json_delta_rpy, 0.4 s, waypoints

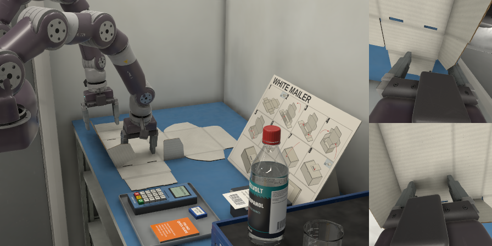R 458 123 798, -1 26 -97, 100 3 0, 83. L 390 350 820, 5 -4 -100, -100 -2 -5, 94. Base. Camera 72 -1364 1494, 32 87 -37, 94 -35 -1

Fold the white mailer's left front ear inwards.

{"right": {"position": {"x": 0.1, "y": 1.4, "z": -3.5}, "rotation": {"roll": 0.2, "pitch": 0.4, "yaw": 0.0}, "grip": 0.89}, "left": {"position": {"x": 0.7, "y": -0.6, "z": 1.4}, "rotation": {"roll": 0.3, "pitch": -1.0, "yaw": 0.2}}}
